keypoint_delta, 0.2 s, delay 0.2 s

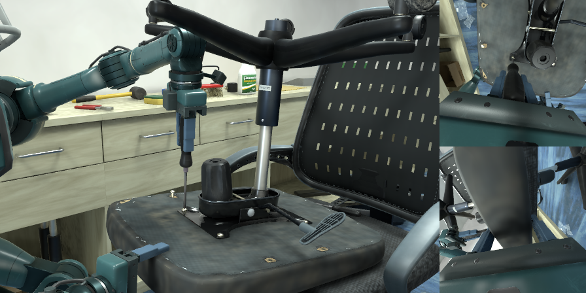R -108 380 686, 61 9 79, -8 100 -5, 73. L -74 192 882, -5 99 13, 42 13 -90, 30. Camera 988, 0 22 98, 100 1 0

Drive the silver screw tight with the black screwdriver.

R500499500498509499501490501 L501502503467495526527505473
